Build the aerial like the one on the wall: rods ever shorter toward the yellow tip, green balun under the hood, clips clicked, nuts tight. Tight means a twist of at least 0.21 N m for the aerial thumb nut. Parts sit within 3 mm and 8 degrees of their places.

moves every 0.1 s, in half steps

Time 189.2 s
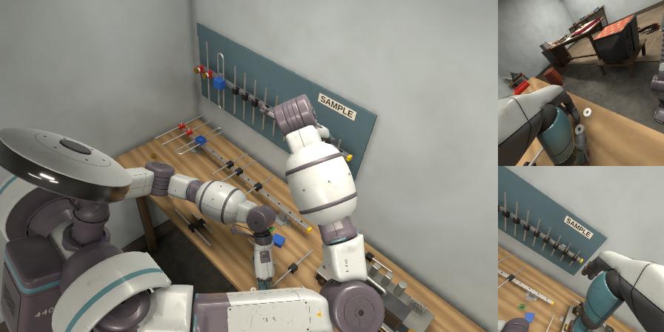C543 R550678445500600500572500569119t521486652i530630654m506630655e565691341 L524804415501600500476500597014t524467633i526418635m509446593e422752493

L502522499i501505500
L500514500i501505500
Li500504501
Lt500498500i500504501
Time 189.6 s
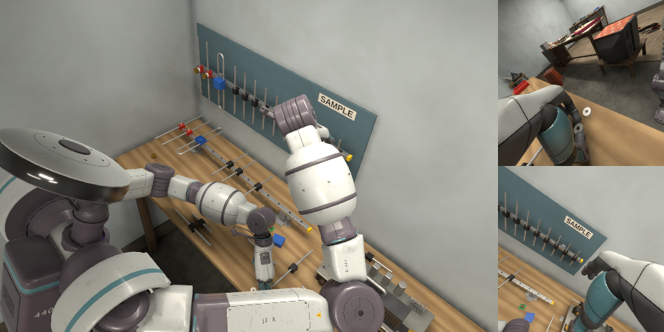C543 R550678445500600500572500569119t521486652i530630654m506630655e565691340 L524805415501600500476500597009t524464633i527423634m509446593e422753492

Lt500497500i500503501
Lt500496500i500503501
Lt500499500i500500501
Lt501496498i501504499m500500497
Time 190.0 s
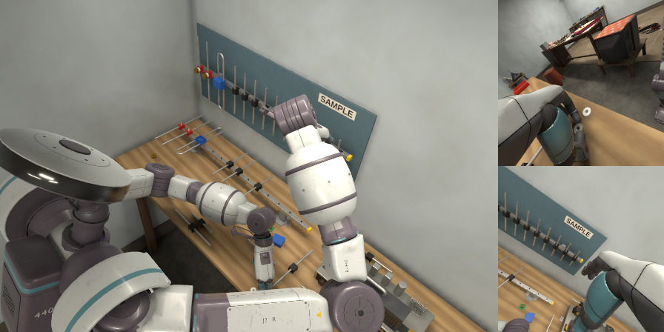C543 R550678445500600500572500569119t521486652i530630654m506630655e565691340 L524805415501600500476500597007t524462633i527425634m509446592e422753492

Lt501492497i501507497m500501496
Lt501491497i501508497m500500496
Lt501490497i501509497m500500496
L499506503m500500496
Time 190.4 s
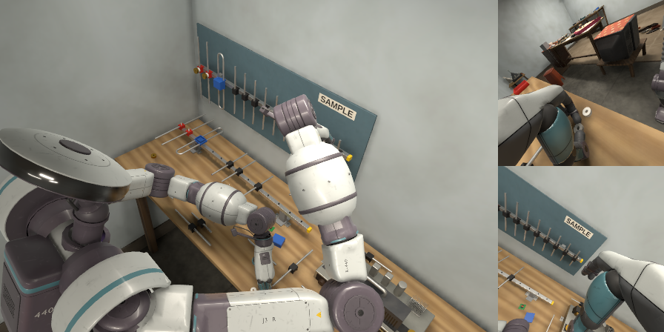C543 R550678445500600500572500569119t521486652i530630654m506630655e565691341 L524805415501600500476500597005t524461632i527425633m509446588e422753492

L499502503m500500496
L499498503i502510497m500500496
L499494503
L499494503t502490496m500500496
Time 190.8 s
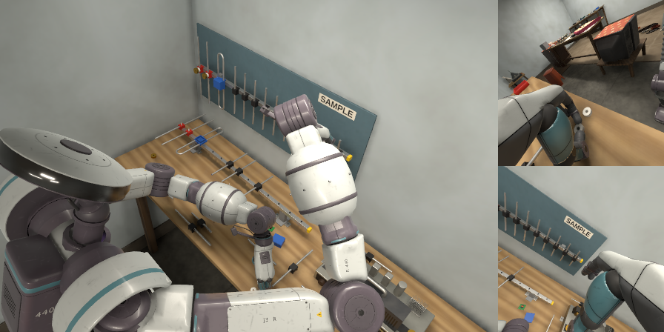C543 R550678445500600500572500569119t521486652i530630654m506630655e565691341 L524804415501600500476500597005t523461633i527426635m509446582e422752492

hold
hold
Li501509495m500498498
L500498500
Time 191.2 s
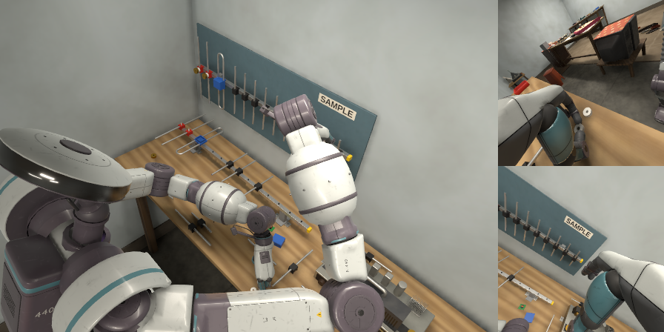C543 R550678445500600500572500569119t521486652i530630654m506630655e565691341 L524804415501600500476500597006t524461633i527426635m509445579e422752492

L498482501
L494466507500498500500e496482517
L475462534500492500500e468478533
L455468564498486501500e432480546
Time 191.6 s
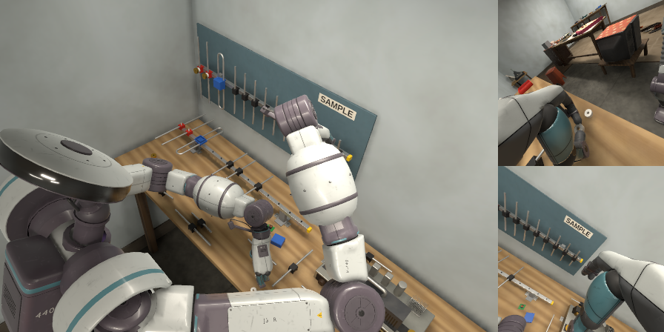C543 R550678445500600500572500569119t521486652i530630654m506630655e565691341 L521797420501600501473500596006t524461633i527426635m509444578e420749496

L440476588498480501500
L431482599498476501500
L428486602498474501500
L430486601498472501500
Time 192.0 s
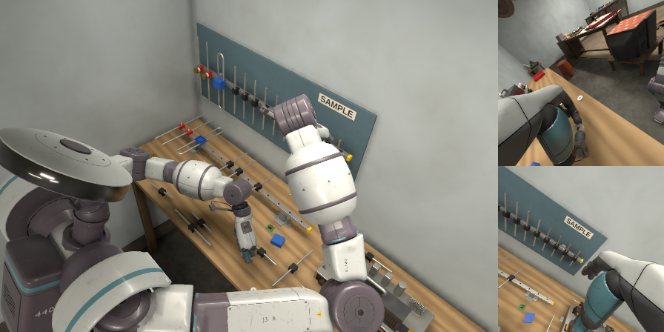C543 R550678445500600500572500569119t521486652i530630654m506630655e565691341 L508794438501600500458501591006t524461633i527426635m509444578e397746506

L430488601498472501500e380470535
L430486601500470500500e381462531
L430484601500468500500e381462522
L429486599498468501500e384462514
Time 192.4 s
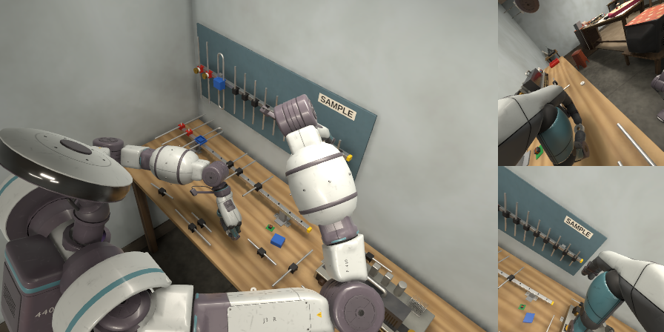C543 R550678445500600500572500569119t521486652i530630654m506630655e565691340 L494790459502600499439502579006t524461633i527426635m509444578e371739512

L429488599498466501500e386460509
L431486599498466501500e390456503
L431488599498466501500e395452498
L432486600500464500500
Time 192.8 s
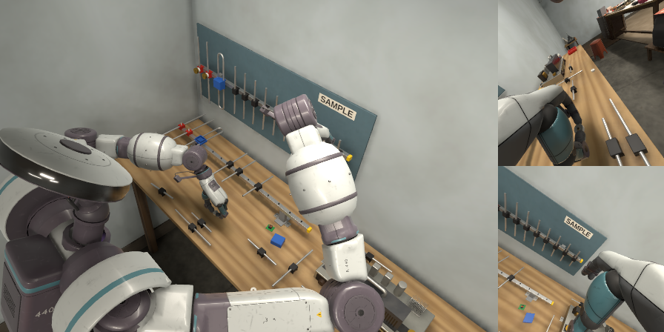C543 R550678445500600500572500569119t521486652i530630654m506630655e565691340 L477787483502600498419503559006t524461633i527426635m509444578e348729514

L433488598500464500500
L436484601500464500500
L439486604498464501500
L445488606500462500500
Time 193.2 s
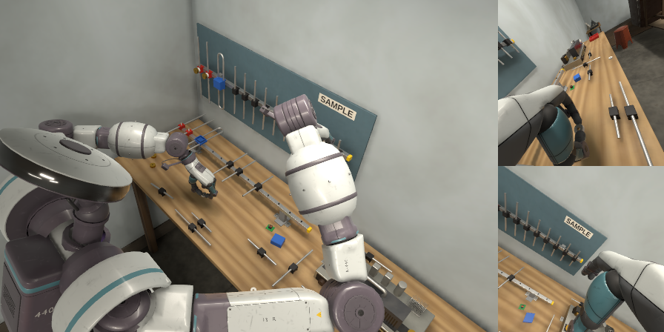C543 R550678445500600500572500569119t521486652i530630654m506630655e565691340 L464784505503600498406504535006t524461633i527426635m509444578e329719511

L450488608500462500500
L453486611500462500500e454456489
L458486611500464500500e464460491
L460488612501464497500e471466493
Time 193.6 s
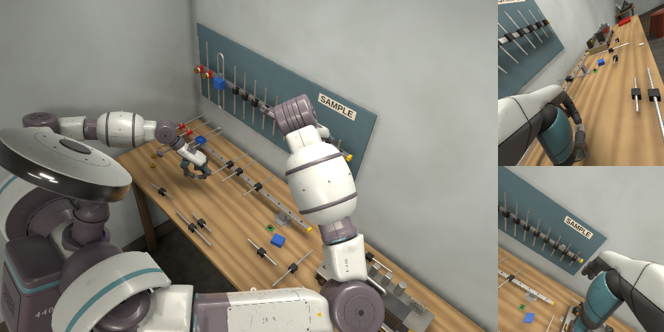C543 R550678445500600500572500569119t521486652i530630654m506630655e565691340 L454781529504600498400504508006t524461633i527426635m509444578e319710509

L463490613501464497500
L462488616500464500500
L461486614500464500500
L461486614502464499500
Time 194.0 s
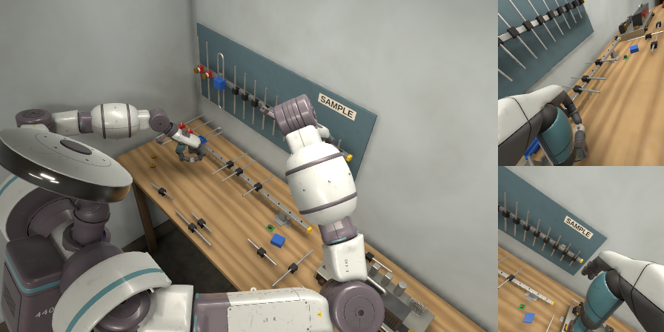C543 R550678445500600500572500569119t521486652i530630654m506630655e565691341 L446778553505600498402505481006t524461633i527426635m509444578e315706508

L463486613502466499500
L464488615502466499500
L462488616502466499500
L462488616502468499500
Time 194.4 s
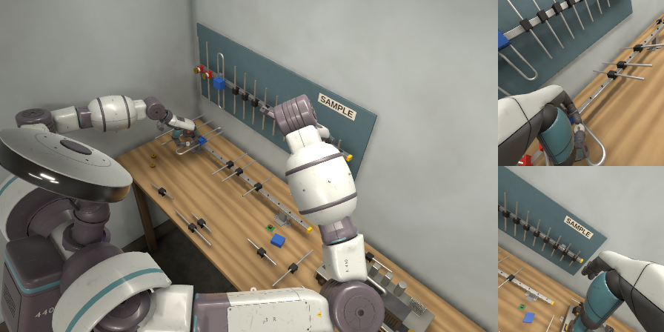C543 R550678445500600500572500569119t521486652i530630654m506630655e565691341 L439776575506600499408506461006t524461633i527426635m509444578e315706508

L462488616503470501500e523502512
L463488618503472501500
L465486617502474499500
L465490612502474499500
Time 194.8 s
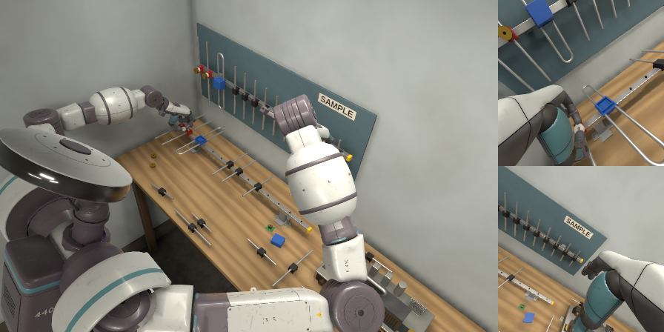C543 R550678445500600500572500569119t521486652i530630654m506630655e565691340 L430773603507600500420506441006t524461633i527426635m509444578e321708510

L468494600503478501500
L475500584503484501500
L483516557503490501500
L492526534503492501500
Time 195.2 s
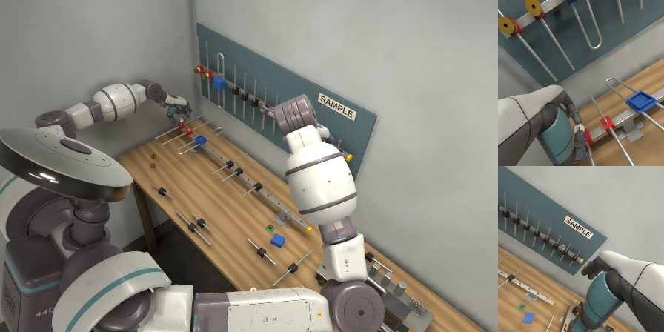C543 R550678445500600500572500569119t521486652i530630654m506630655e565691341 L425774619507600501427506432006t524461633i527426635m509444578e329712513

L499522513
hold
hold
hold
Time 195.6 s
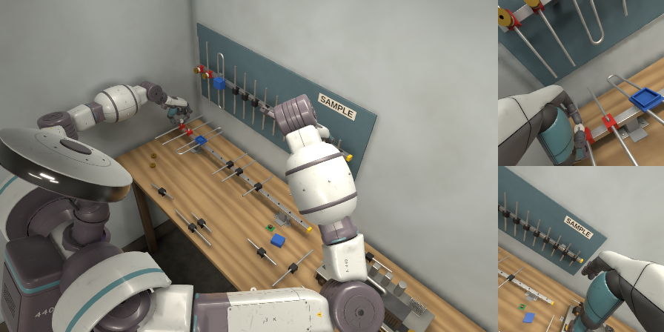C543 R550678445500600500572500569119t521486652i530630654m506630655e565691341 L425776620507600502428506431006t524461633i527426635m509444578e330713514

hold
L499502498503500501500
L497504499
L497506499
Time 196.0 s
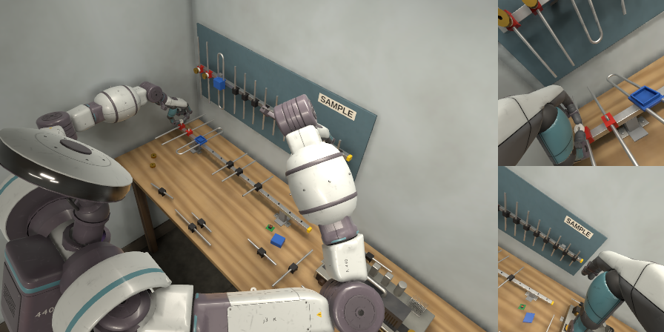C543 R550678445500600500572500569119t521486652i530630654m506630655e565691341 L424776619506600503428507431006t524461633i527426635m509444578e330713513

L500506500
L500508500
L500510500
L500512500
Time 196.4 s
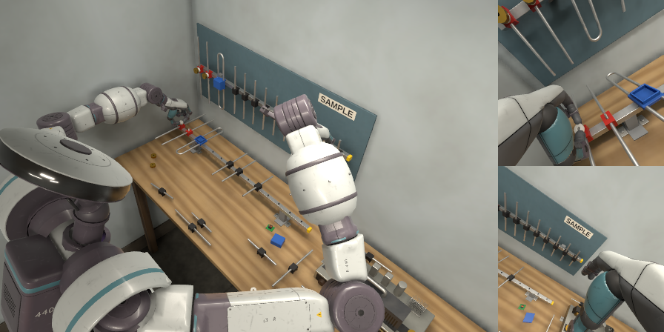C543 R550678445500600500572500569119t521486652i530630654m506630655e565691341 L424778619506600503428507431006t524461633i527426635m509444578e330713513

L500512500e503500503
L500512500e501494502
L500512500e503500501
L500512500
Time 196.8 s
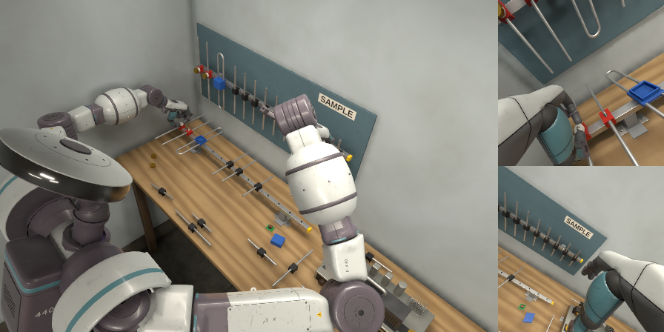C543 R550678445500600500572500569119t521486652i530630654m506630655e565691341 L424781619506600503428507431006t524461633i527426635m509444578e330713513

L500512500
R500500500 L500500500
hold
hold
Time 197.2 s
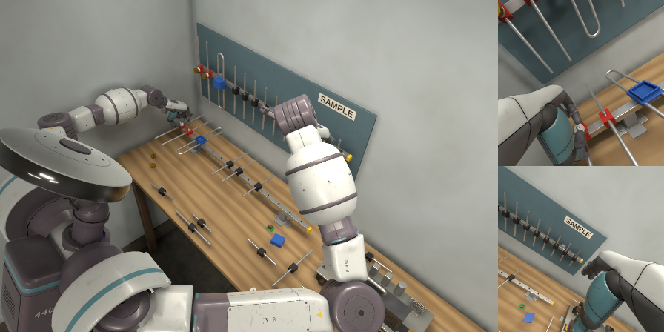C543 R550678445500600500572500569119t521486652i530630654m506630655e565691340 L424781619506600503428507431006t524461633i527426635m509444578e330714513

hold
hold
hold
L500502500t502493497i502507496
L500504500t501497499i501503499
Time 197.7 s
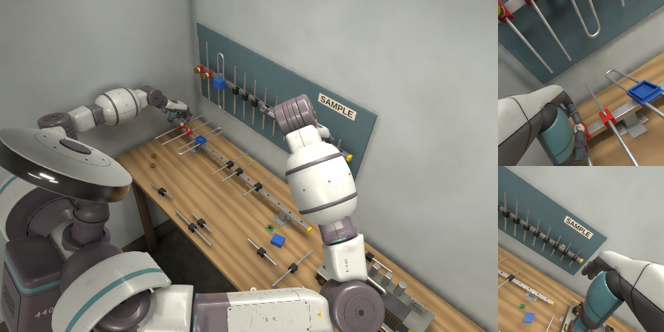C543 R550678445500600500572500569119t521486652i530630654m506630655e565691340 L424781619506600503428507431006t524461633i527426635m509444578e330714513

L500502500t500501500i499500500
L500494500i499499500
L503468497t500501500
L510444487501504502500t500501500i500499500
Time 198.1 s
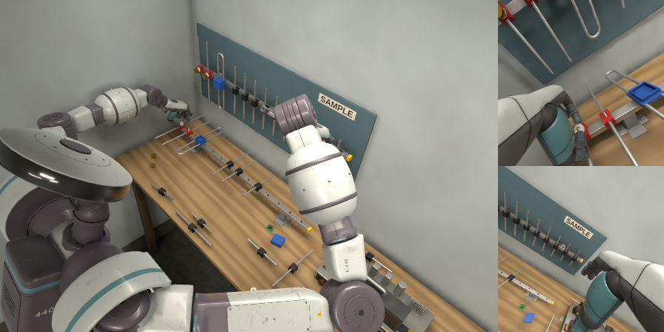C543 R550678445500600500572500569119t521486652i530630654m506630655e565691340 L424780619506600503428507431008t524463633i527425635m509444578e330713513

L534450457501510502500t500503500i500497500
L560474425500514500500i499495500m500501506
L576496403498518501500t500501500m500502509
L579502399498522501500m500502509e495498498
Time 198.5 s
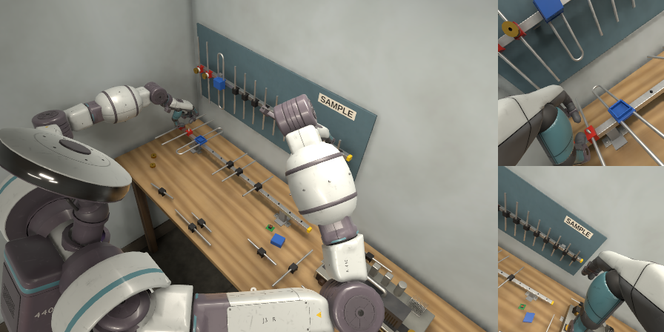C543 R550678445500600500572500569119t521486652i530630654m506630655e565691340 L435772605506600503421506438012t524465633i526420635m509445584e327711513

L582506401498524501500m500500507e505500502
L582504401498524501500m500500505
L581504399498526501500m500499504
L579504399498528501500
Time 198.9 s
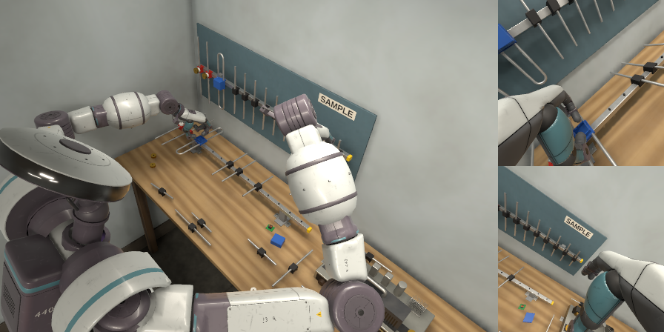C543 R550678445500600500572500569119t521486652i530630654m506630655e565691340 L452773584505600502412505453012t524465633i526420635m509446592e329712513

L580504401498528501500
L580506401498530501500e537516510
L580506401499530503500e541516511
L580504401499530503500e545522509
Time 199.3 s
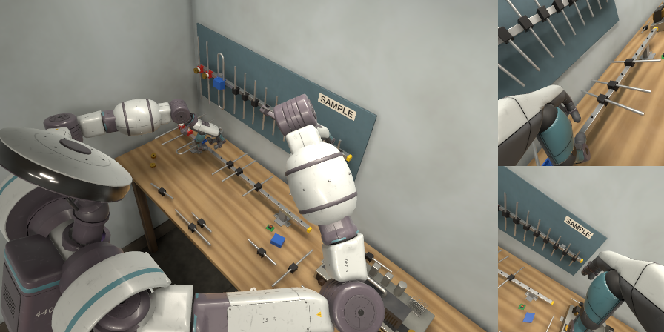C543 R550678445500600499572500569119t521486652i530630654m506630655e565691341 L469774563504600501404504473012t524465633i526419635m509445593e336716515

L580504401498530501500e551524509
L580504401498532501500e556524509
L580504401500532500500e560524509
L577506400501530502500e566526507
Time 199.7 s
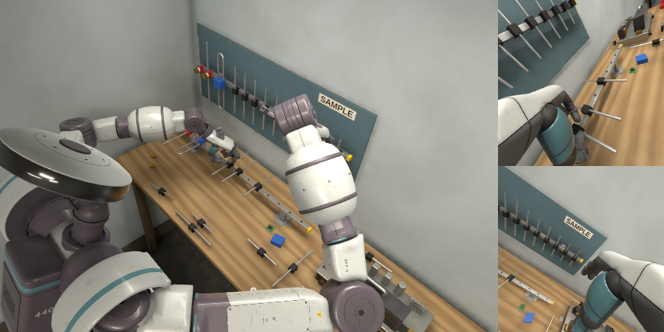C543 R550678445500600499572500569119t521486652i530630654m506630655e565691341 L486775541503600501400503496012t524465633i526419635m509445593e348721517

L578502402501530502500e570524505
L580502401498530501500e578524504
L580508401498530501500e581526503
L580504401500528500500e586524498
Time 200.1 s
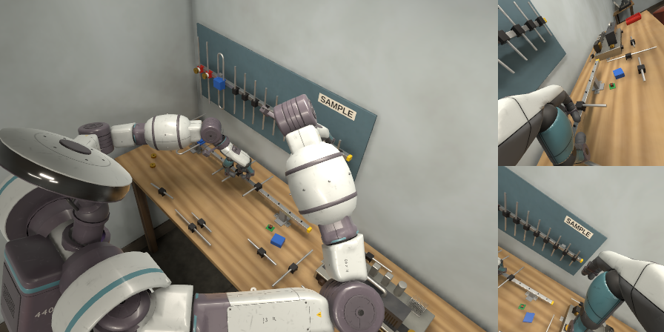C543 R550678445500600499572500569119t521486652i530630654m506630655e565691341 L502776520502600500402502518012t524465633i526419635m509445593e364726518

L580502401501528502500e589520495
L579504399501528502500e592520492
L581506399500526500500e595520488
L579510399500524500500e595520484
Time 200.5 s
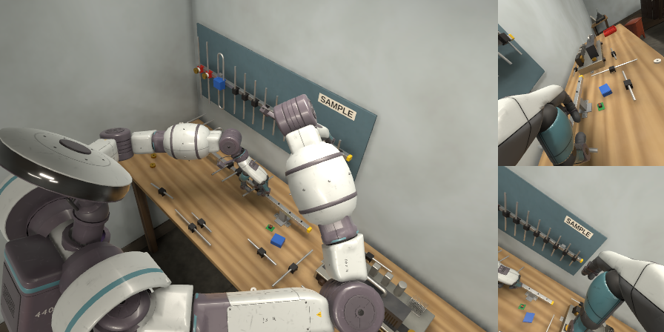C543 R550678445500600499572500569119t521486652i530630654m506630655e565691341 L517776501501600501406500535012t524465633i526419635m509445593e383730516

L575524405500524500500e590522477
L568544413500522500500e583528471
L553562434500518500500e564534471
L534574457500514500500e541536474
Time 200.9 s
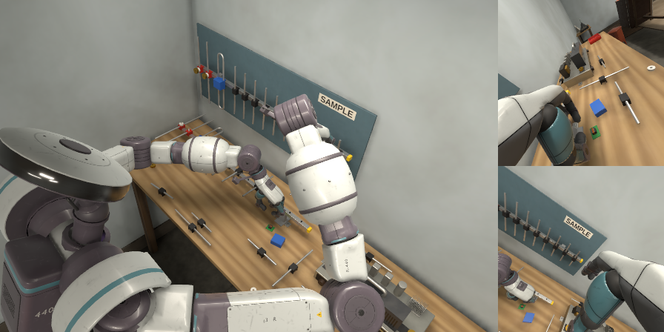C543 R550678445500600500572500569119t521486652i530630654m506630655e565691340 L534785480500600501414499552012t524465633i526419635m509445593e401736510

L516570480500508500500e517532480
L504554494499506498500e505522487
L500530500
hold
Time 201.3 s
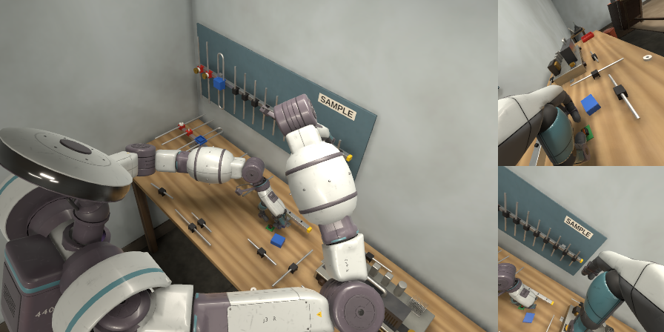C543 R550678445500600500572500569119t521486652i530630654m506630655e565691341 L536797478500600501417500556012t524465633i526419635m509445593e404741507

hold
hold
L500514500t500498500i500501500
L502526499t500495500i500504500
